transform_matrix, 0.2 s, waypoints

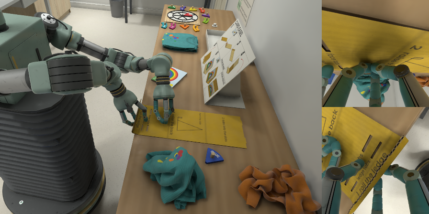R 494 15 9, 46 1 -89, -89 -5 -46, 32, tips 0 -32 151, 14 14 146, -15 15 147. L 607 36 12, 21 -61 -77, 72 63 -30, 0, tips 0 -1 141, 0 -11 146, -8 -5 148. Base. Camera 654 -645 693, -8 74 -67, 98 16 7
right matrix: 0.050 -0.885 0.462 0.494 -0.999 -0.049 0.013 0.015 0.011 -0.462 -0.887 0.009; gripper: 0.032; thumb: 0.000 -0.032 0.151; index: 0.014 0.014 0.146; middle: -0.015 0.015 0.147
left matrix: -0.667 0.715 0.208 0.607 0.487 0.630 -0.605 0.036 -0.564 -0.302 -0.768 0.012; gripper: 0.000; thumb: 0.000 -0.001 0.141; index: 0.000 -0.011 0.146; middle: -0.008 -0.005 0.148
base: 0.000 0.000 0.000

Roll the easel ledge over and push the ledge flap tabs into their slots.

right matrix: 0.051 -0.963 0.266 0.501 -0.999 -0.050 0.011 0.014 0.002 -0.266 -0.964 0.011; gripper: 0.014; thumb: 0.000 -0.020 0.147; index: 0.016 0.008 0.146; middle: -0.015 0.008 0.147
left matrix: -0.684 0.705 0.188 0.604 0.498 0.639 -0.586 0.035 -0.533 -0.307 -0.788 -0.016; gripper: 0.033; thumb: 0.000 -0.017 0.131; index: -0.026 0.015 0.120; middle: 0.024 0.015 0.120
